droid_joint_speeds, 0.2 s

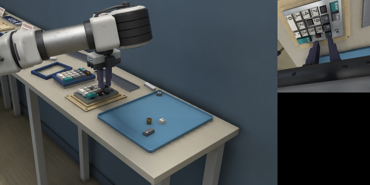R joints 25 102 -101 110 -82 76 -20, 652 226 68, 0 0 -100, 97 22 0, 21. Torso joints 626. Base. Camera 225 -798 593, 43 78 -45, 88 -47 3

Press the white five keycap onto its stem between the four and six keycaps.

[0.46, 0.03, 0.03, 0.01, 0.03, 0.01, -0.45, 0.81, 0.001, 0.000, 0.000, 0.00]
